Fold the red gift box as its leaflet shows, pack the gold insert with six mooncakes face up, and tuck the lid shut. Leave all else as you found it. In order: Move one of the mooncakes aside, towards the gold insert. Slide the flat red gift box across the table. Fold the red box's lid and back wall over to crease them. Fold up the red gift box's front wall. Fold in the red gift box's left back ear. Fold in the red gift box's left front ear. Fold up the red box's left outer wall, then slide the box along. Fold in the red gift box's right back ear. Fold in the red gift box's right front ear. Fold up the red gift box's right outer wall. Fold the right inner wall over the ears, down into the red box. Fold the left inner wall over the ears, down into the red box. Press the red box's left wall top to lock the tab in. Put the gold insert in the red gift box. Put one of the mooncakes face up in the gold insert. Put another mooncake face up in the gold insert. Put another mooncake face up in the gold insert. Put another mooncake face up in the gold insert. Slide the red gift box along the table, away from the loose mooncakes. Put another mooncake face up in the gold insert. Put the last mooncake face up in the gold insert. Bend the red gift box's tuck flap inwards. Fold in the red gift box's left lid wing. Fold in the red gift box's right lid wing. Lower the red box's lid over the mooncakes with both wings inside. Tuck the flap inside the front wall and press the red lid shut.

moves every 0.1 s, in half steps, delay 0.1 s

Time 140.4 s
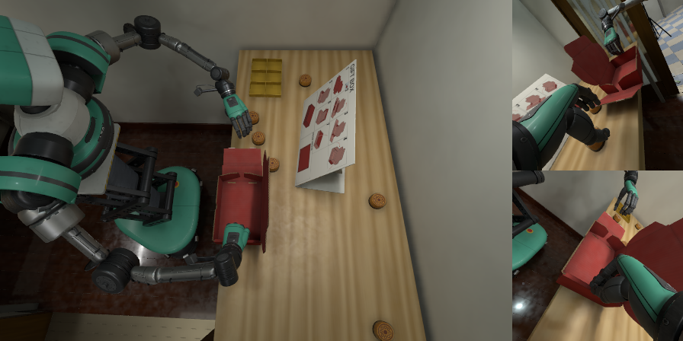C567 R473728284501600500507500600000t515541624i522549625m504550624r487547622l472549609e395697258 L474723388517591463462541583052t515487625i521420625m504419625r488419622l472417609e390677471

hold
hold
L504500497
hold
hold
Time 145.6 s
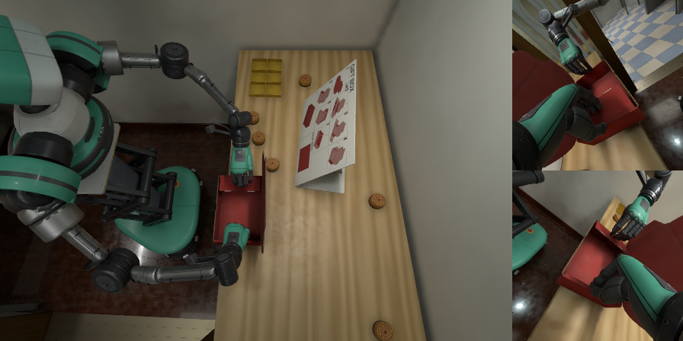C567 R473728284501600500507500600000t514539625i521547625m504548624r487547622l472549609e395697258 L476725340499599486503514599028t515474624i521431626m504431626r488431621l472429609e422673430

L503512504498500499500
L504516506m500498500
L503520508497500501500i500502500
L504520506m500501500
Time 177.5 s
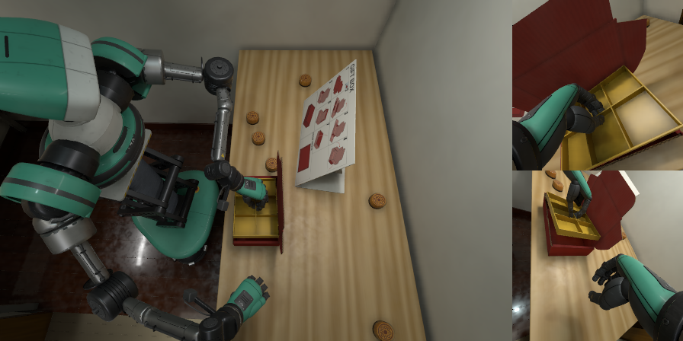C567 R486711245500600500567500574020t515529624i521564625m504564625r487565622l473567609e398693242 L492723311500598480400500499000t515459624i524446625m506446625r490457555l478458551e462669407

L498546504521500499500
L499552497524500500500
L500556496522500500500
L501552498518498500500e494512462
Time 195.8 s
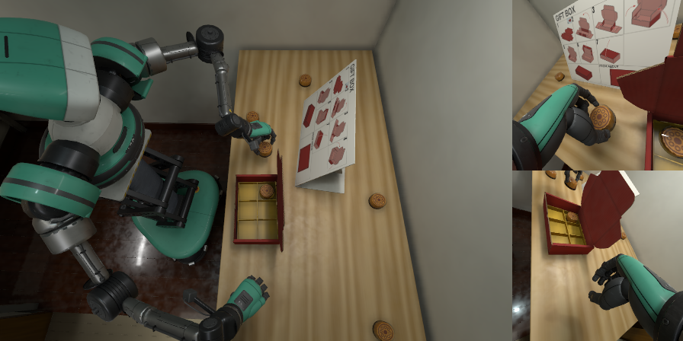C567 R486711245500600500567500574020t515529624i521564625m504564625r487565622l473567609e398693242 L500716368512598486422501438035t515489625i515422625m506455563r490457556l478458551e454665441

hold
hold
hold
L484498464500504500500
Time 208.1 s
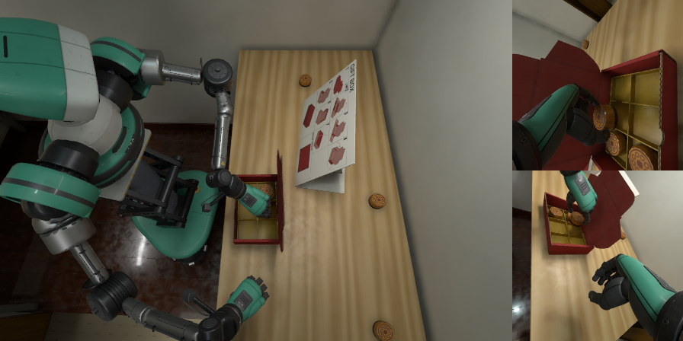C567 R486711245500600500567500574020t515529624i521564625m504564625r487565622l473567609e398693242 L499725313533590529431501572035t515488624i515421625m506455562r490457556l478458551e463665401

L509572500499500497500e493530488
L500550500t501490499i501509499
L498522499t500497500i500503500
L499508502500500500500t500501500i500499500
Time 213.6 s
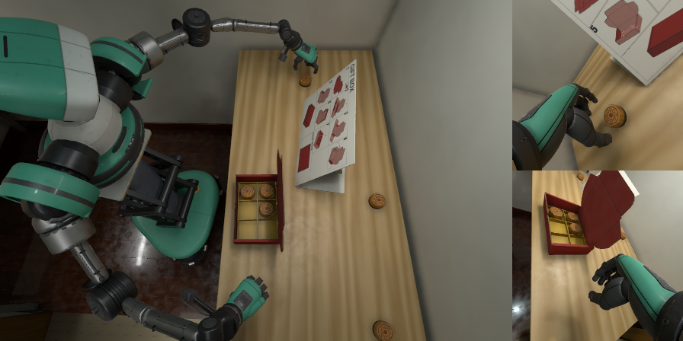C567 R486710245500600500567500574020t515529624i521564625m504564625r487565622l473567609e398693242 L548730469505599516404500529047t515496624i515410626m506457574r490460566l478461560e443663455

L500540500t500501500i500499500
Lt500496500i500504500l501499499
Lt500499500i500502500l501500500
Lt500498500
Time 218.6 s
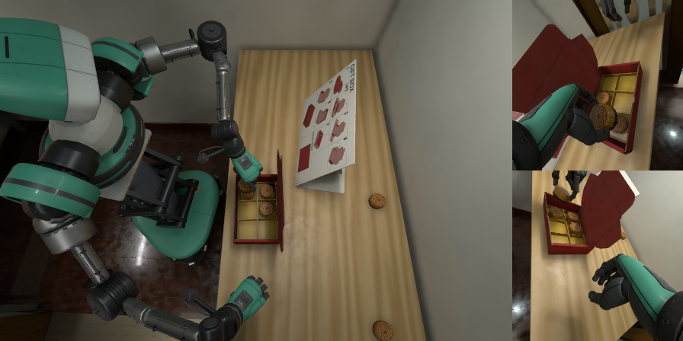C567 R486711245500600500567500574020t515529624i521564625m504564625r487565622l473567609e398693242 L485714328498600500435499576034t515487624i515420625m506455563r490457556l478458551e459657432

L507514439498506499500
hold
L502500501
hold
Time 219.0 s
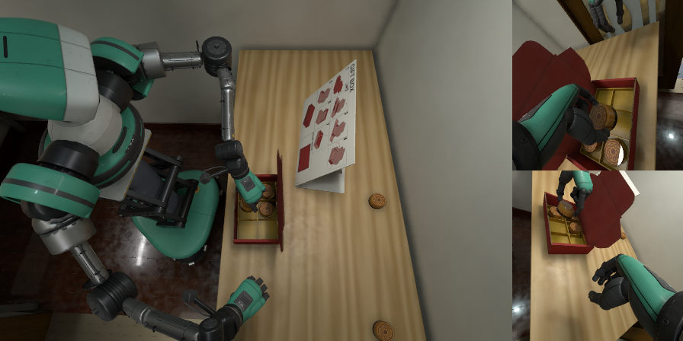C567 R486711245500600500567500574020t515529624i521564625m504564625r487565622l473567609e398693243 L486717314497600499439499579034t515487624i515420625m506455563r490457556l478458551e463659419

L499500502498500499500
hold
hold
L500532500
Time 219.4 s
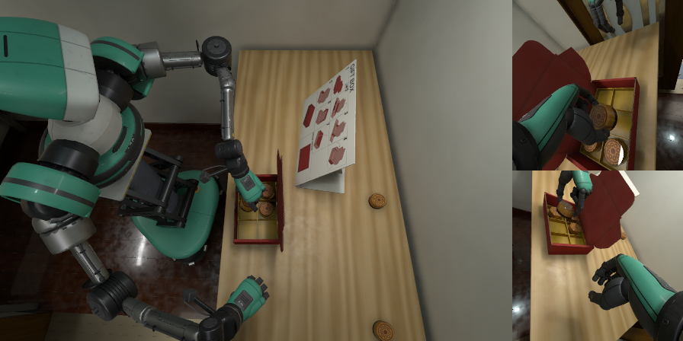C567 R486711245500600500567500574020t515529624i521564625m504564625r487565622l473567609e398693243 L486717314497600498439500579034t515487624i515420625m506455563r490457556l478458551e462660420

L500564500
L499586502
L500580500e496534494
L499562502
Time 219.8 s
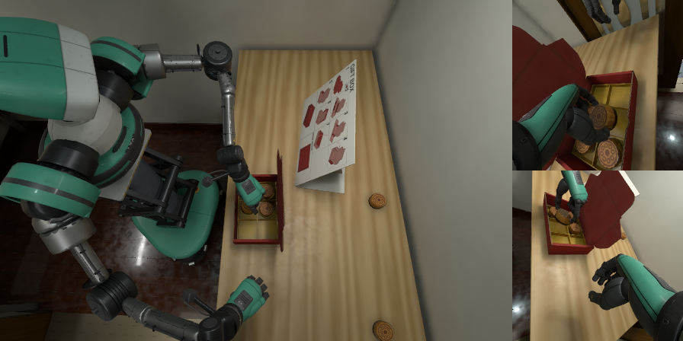C567 R486711245500600500567500574020t515529624i521564625m504564625r487565622l473567609e398693243 L486727314497600498439500579034t515487624i515420625m506455563r490457556l478458551e462665419

L499540502t501491499i501509499
L500516500t500497500i500503500
Lt500501500i500499500
Lt500501500i500499500
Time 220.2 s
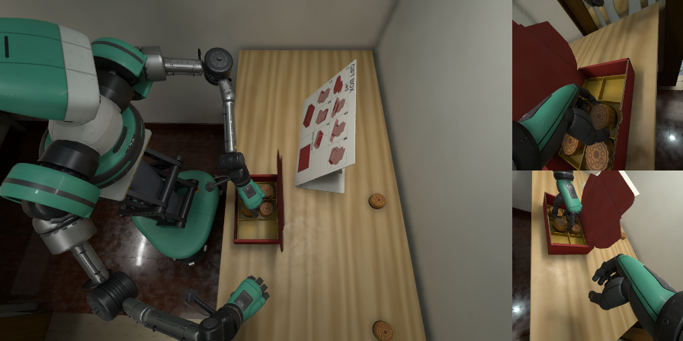C567 R486711245500600500567500574020t515529624i521564625m504564625r487565622l473567609e398693242 L486737314497600498439500579034t515487624i515420625m506455563r490457556l478458551e461669418

Lt500502500i500498500
Lt500502500i500498500
Lt500503500i500497500
Lm500500502r500501501l500501501
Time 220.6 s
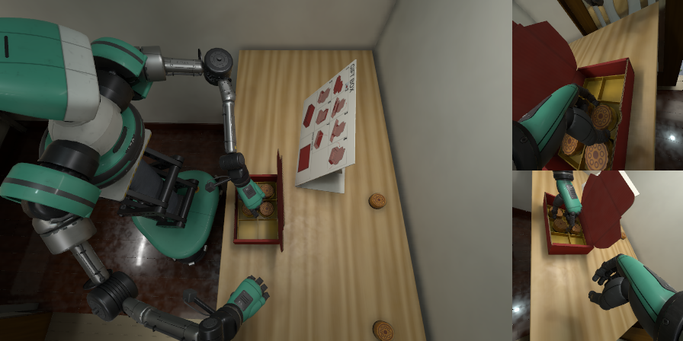C567 R486711245500600500567500574020t515529624i521564625m504564625r487565622l473567609e398693242 L486737314497600498439500579039t515490625i515417625m506455563r490457556l478458551e461669417

Lt500501500m500501505r500501502
Lm500500506r500502506l501502505
L500490500m500500506r500501504l501501504
L500454500m500500505r500503504l501502504
L500418500500498500500t500502500i500497500m500501504r500502503l500500504
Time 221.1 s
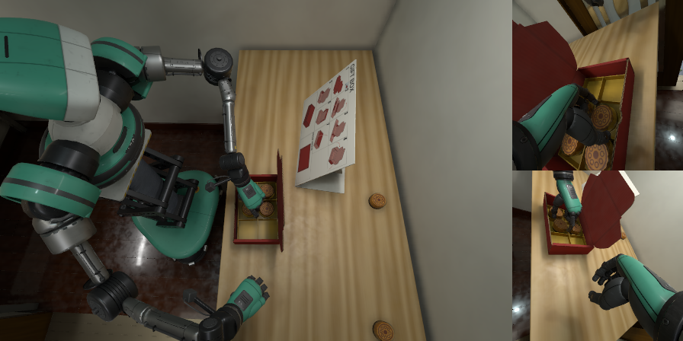C567 R486711245500600500567500574020t515529624i521564625m504564625r487565622l473567609e398693242 L486736314497600498439500579041t515491624i515415625m506456569r490459560l479460555e461669418

L500412500503488499500m500501503r500501503l500500504e507454503
L499432502505476498500t500502500r500500502l500500502
L500456509508466497500r500500502l500500501
L502472519509462495500r500499501
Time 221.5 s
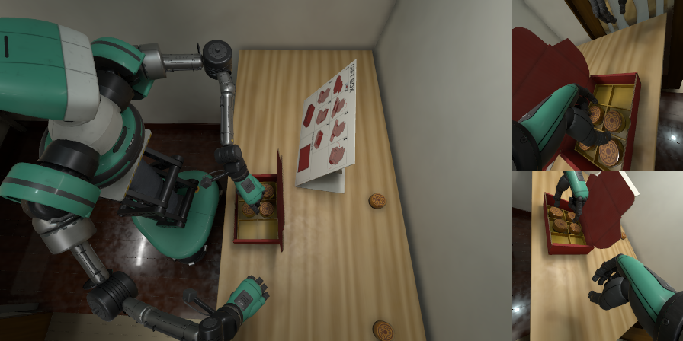C567 R486710245500600500567500574020t515529624i521564625m504564625r487565622l473567609e398693242 L486721315498600499433499574043t515493625i515413625m506457574r490461564l478461559e463661418

L505490531509462495500r500499501
L504500537509462495500r500499501
L504510542508462497500
L505512540508462497500
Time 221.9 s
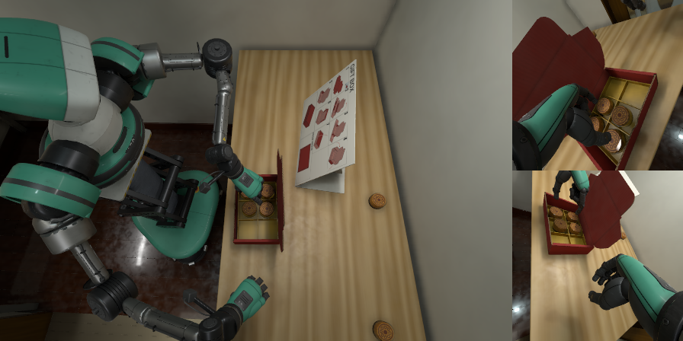C567 R486711245500600500567500574020t515529624i521564625m504564625r487565622l473567609e398693242 L487718320501600504416498554044t515494625i515413625m506457574r490460565l478461559e463660417

L508514539509462495500e501498494
L506512538511464496500e502496490
L508510539511464496500e502498490
L507512541510462498500e501504494
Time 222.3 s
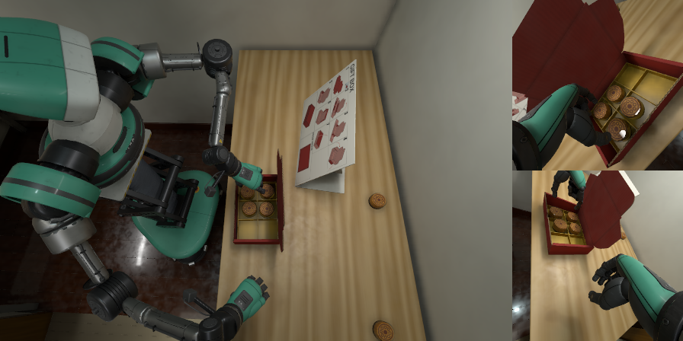C567 R486710245500600500567500574020t515529624i521564625m504564625r487565622l473567609e398693242 L488721328502599510405499530044t515494625i515413625m506457574r490460566l478461559e463660417

L508512539509462495500
L505510536509464495500
L502508523506476496500
L502502510503490499500
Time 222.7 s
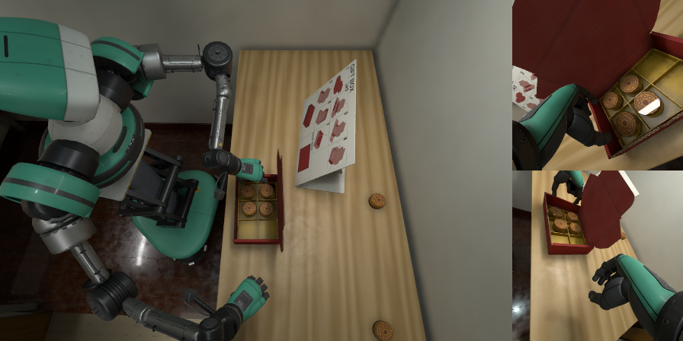C567 R486711245500600500567500574020t515529624i521564625m504564625r487565622l473567609e398693242 L490723336501599516400500505044t515494625i515413625m506457574r490460566l478461559e463661415

hold
hold
hold
L498520499
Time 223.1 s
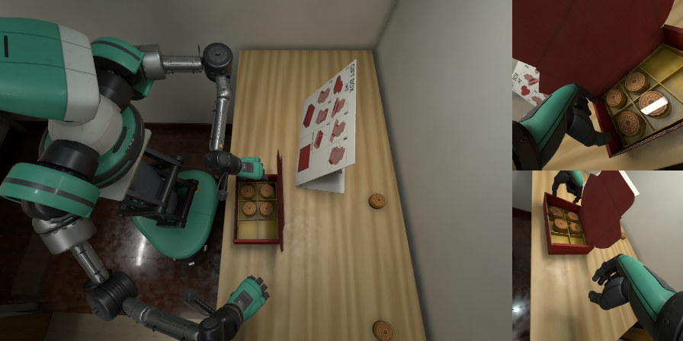C567 R486711245500600500567500574020t515529624i521564625m504564625r487565622l473567609e398693242 L490723338500598517400500500044t515494625i515413625m506457574r490460566l478461559e463661414

L498542499
L499552502
L499540506
L499524515
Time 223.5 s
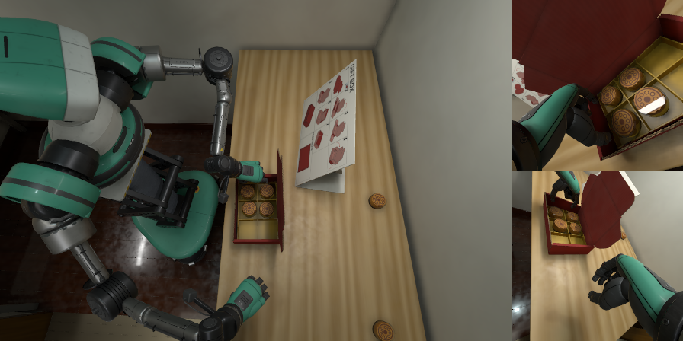C567 R486711245500600500567500574020t515529624i521564625m504564625r487565622l473567609e398693242 L490731338500598517400500500044t515494625i515413625m506457574r490460566l478461559e463665414

L499508521e498496519
L500500529e499490526
L500498533
L500500542
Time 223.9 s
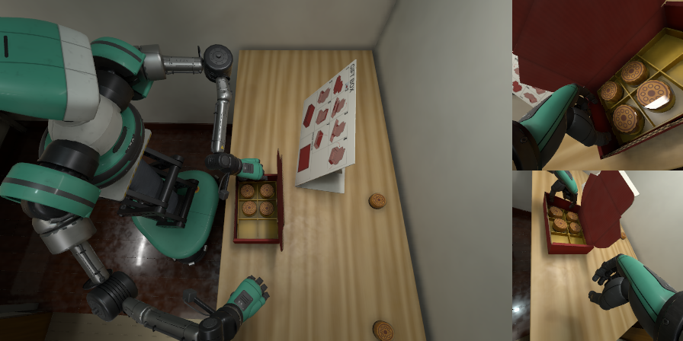C567 R486711245500600500567500574020t515529624i521564625m504564625r487565622l473567609e398693242 L490733342500599517400500501044t516494625i515413625m506457574r490460566l478461559e462665417

L500498551
L499500557
L499500562
L499500564
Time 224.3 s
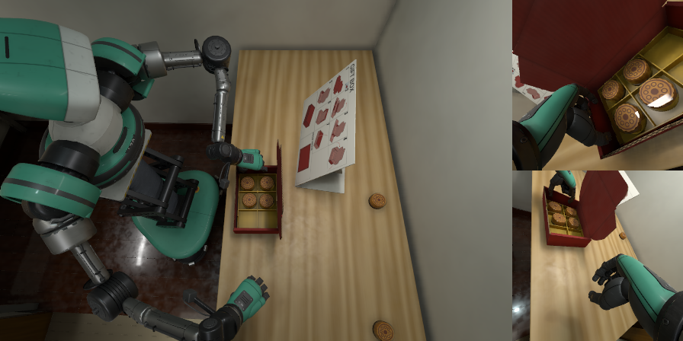C567 R486711245500600500567500574020t515529624i521564625m504564625r487565622l473567609e398693242 L490733352501599517400500501044t516494625i515413626m506457574r490460566l478461559e460664426

L499500562e478486556
L499500562e477484553
L499498562t499500500
L499500564
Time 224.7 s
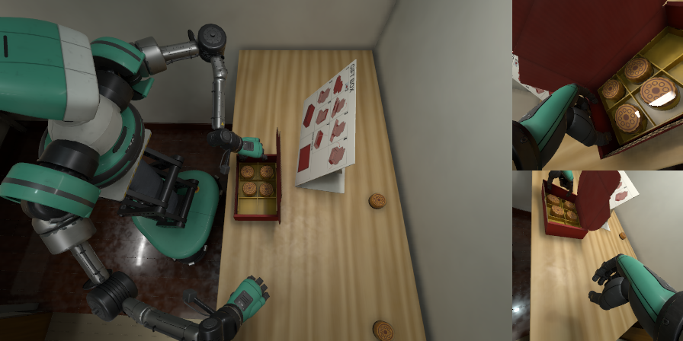C567 R486711245500600500567500574020t515529624i521564625m504564625r487565622l473567609e398693242 L490733364500599517400500501044t516494625i515413626m506457574r490460566l478461559e456662437

L499498562
L499500562t498500499
L499500562
L499500562i499501499
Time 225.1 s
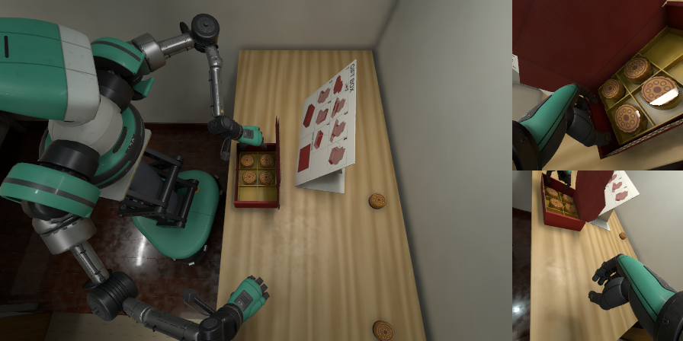C567 R486711245500600500567500574020t515529624i521564625m504564625r487565622l473567609e398693242 L490733376500599517400500501044t515493624i515412626m506457574r490460566l478461559e449661448

L499498562
L499500562
L499500562i499500500e456486541
L499500562
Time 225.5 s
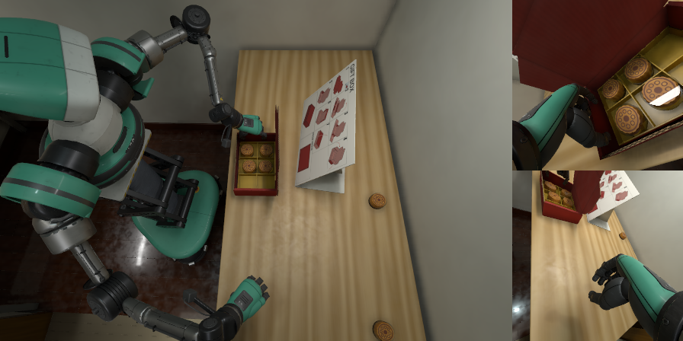C567 R486711245500600500567500574020t515529624i521564625m504564625r487565622l473567609e398693242 L490733388500598517400500501043t514494624i515413625m506457574r490460566l478461559e441660458

L501498563t500500501
L501500563i499500501
L501500563i499499501
L499500562
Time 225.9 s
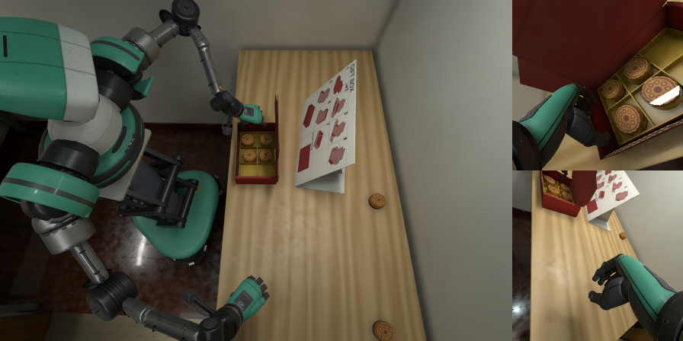C567 R486711245500600500567500574020t515529624i521564625m504564625r487565622l473567609e398693243 L490733400500598517400500501044t515494624i515413625m506457574r490460566l478461559e431658466

L499500562
L499500557t500498500i501502500
L499500548t500494500i501507500m500500498r500500498l501500498
L499500539t500489500i501511500m500500497r500500497
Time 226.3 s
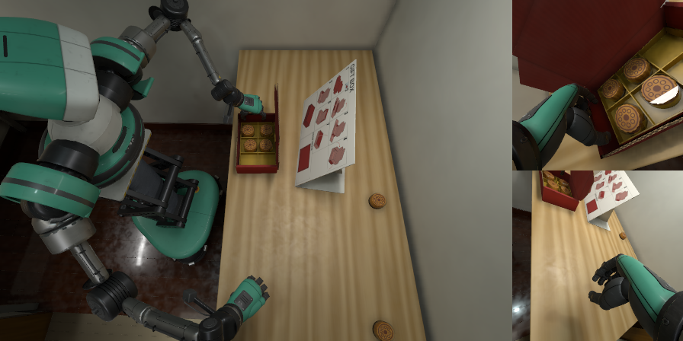C567 R486711245500600500567500574020t515529624i521564625m504564625r487565622l473567609e398693243 L490733412500598517400500501042t516493625i515413626m506457574r490460566l478461559e421657471

L499496530t500489499i500510499m500500497l501499497
L500476513t500496500i500504500m500500497r500500497
L500452496t499502500i499498500m500500497r500500497l500500498
L501436489t499506500i499495500m500500497r500500497l500500498
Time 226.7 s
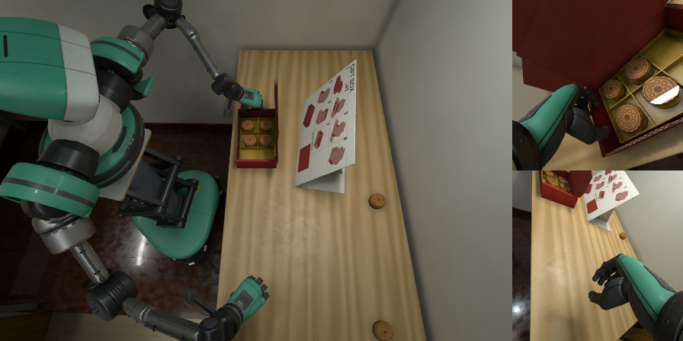C567 R486711245500600500567500574020t515529624i521564625m504564625r487565622l473567609e398693243 L490730417500598517400500501028t516483624i516423626m506457570r490460562l479460556e415656474

L501438494t499506500i499495500m500500505r500500502l500500503
L501458498t500508500i500492500r500501504l500500503
L500482500t500506500
Lr500500502l500500502
